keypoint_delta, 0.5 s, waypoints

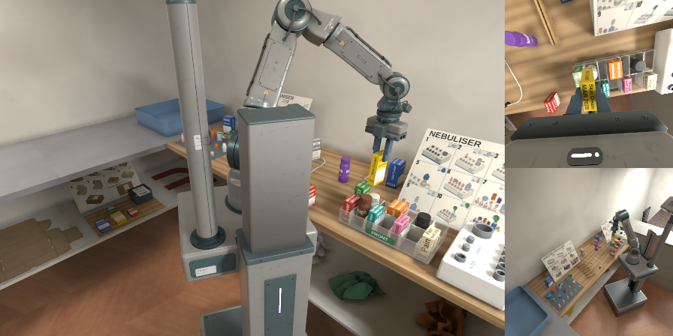R 404 422 870, 0 100 -1, 61 -1 -79, 23. Base. Camera 1450, -1 46 89, 100 2 0

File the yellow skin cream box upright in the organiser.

R526533456500500494501500507 B500500500
